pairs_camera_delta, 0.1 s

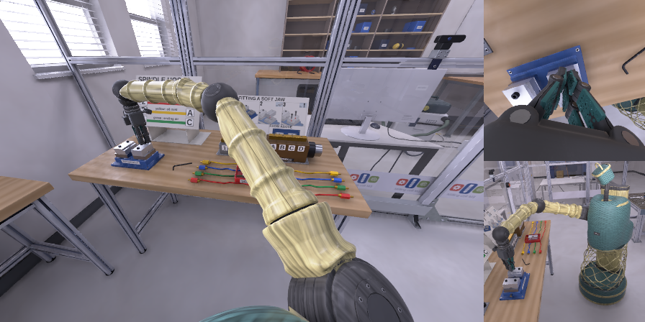R -492 -106 810, 0 83 56, 72 39 -58, 6. Base. Head -42 34. Camera 479, 0 -83 -56

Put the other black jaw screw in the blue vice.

position x=+0 y=+0 z=+0 rotation rx=+0.0 ry=+20.6 rz=+13.9 grip=-6 | base forward=+0 left=+0 turn_left=+0.0
